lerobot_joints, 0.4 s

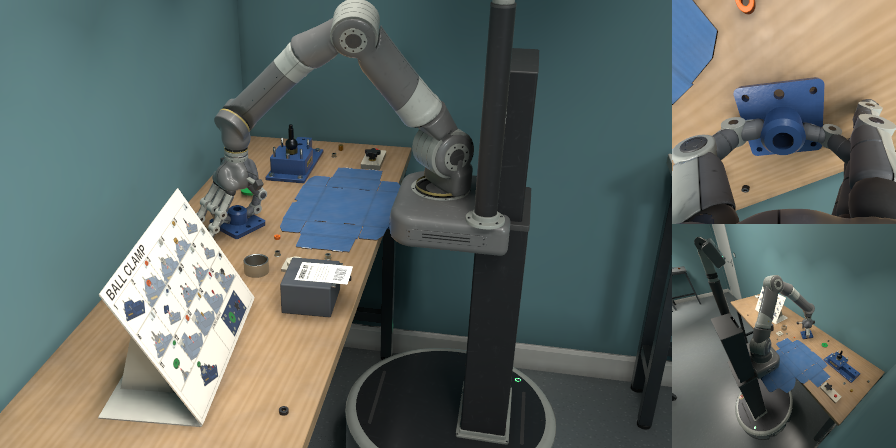R joints -39 31 -35 110 10 49 -75, 579 77 23, 7 -3 -100, 60 80 2, 42, tips 0 -35 159, 30 103 173, 0 30 159, -30 103 172. Torso joints 666. Base. Camera -110 1823 953, 21 -87 -45, -97 -23 -1
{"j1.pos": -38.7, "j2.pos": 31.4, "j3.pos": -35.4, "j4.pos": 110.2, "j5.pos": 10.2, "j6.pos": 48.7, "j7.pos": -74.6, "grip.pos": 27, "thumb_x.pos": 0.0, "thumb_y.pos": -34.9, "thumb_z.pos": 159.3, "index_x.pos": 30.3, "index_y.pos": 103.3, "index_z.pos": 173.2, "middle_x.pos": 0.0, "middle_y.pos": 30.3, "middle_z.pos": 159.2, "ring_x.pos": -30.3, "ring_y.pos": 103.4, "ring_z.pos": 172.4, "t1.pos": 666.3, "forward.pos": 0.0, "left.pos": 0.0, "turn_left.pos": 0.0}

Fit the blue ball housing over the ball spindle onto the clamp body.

{"j1.pos": -39.1, "j2.pos": 31.0, "j3.pos": -35.7, "j4.pos": 110.1, "j5.pos": 9.6, "j6.pos": 49.2, "j7.pos": -74.4, "grip.pos": 18, "thumb_x.pos": 0.0, "thumb_y.pos": -13.7, "thumb_z.pos": 147.8, "index_x.pos": 30.3, "index_y.pos": 107.7, "index_z.pos": 170.3, "middle_x.pos": 0.0, "middle_y.pos": -0.8, "middle_z.pos": 142.3, "ring_x.pos": -30.3, "ring_y.pos": 94.2, "ring_z.pos": 175.8, "t1.pos": 666.6, "forward.pos": 0.0, "left.pos": 0.0, "turn_left.pos": 0.0}
